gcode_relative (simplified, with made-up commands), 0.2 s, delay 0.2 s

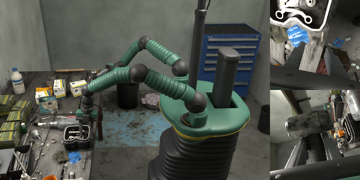R 587 -347 251, 59 81 0, -1 0 -100, 33. L 629 116 125, 10 21 -97, -99 1 -10, 44. Base. Camera 402 1268 1048, -3 -87 -49, -100 4 0

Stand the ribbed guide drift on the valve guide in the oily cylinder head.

T1 G91 G1 X0.0 Y0.0 Z0.0 A0.0 B0.0 C0.0 S0.0
T2 G91 G1 X2.6 Y14.9 Z-20.8 A3.6 B1.7 C0.7 S42.1
